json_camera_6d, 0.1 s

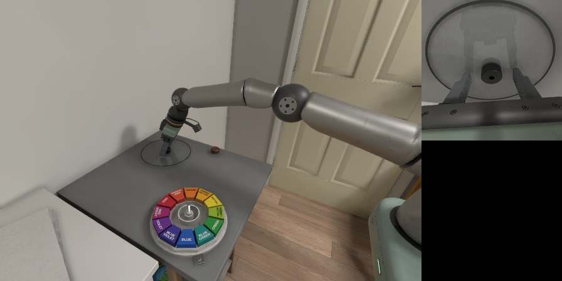R -179 29 848, -37 78 51, -14 50 -86, 68. Base. Camera 1302, 3 -86 -51
{"arm": {"position": [-0.179, 0.029, 0.848], "rotation": [0.919, 0.387, 0.072, -0.142, 0.497, -0.856], "gripper": 0.068}, "base": [0.000, 0.000, 0.000]}

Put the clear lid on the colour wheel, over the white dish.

{"arm": {"position": [-0.179, 0.029, 0.847], "rotation": [0.919, 0.387, 0.072, -0.142, 0.497, -0.856], "gripper": 0.031}, "base": [0.000, 0.000, 0.000]}
